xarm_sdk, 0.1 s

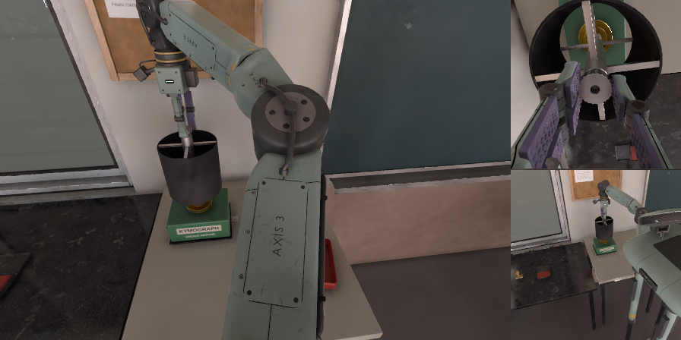R 811 -22 350, 0 0 -100, -95 30 0, 29. Base. Camera 239 -26 615, 77 -24 -59, -30 -95 0
arm.set_servo_cartesian([811.2, -22.3, 350.4, -180.0, -0.2, -107.4])
arm.set_gripper_position(204)
base.move(0.0, 0.0, 0.0)

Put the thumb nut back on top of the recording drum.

arm.set_servo_cartesian([812.5, -22.7, 349.5, -180.0, -0.2, -135.5])
arm.set_gripper_position(126)
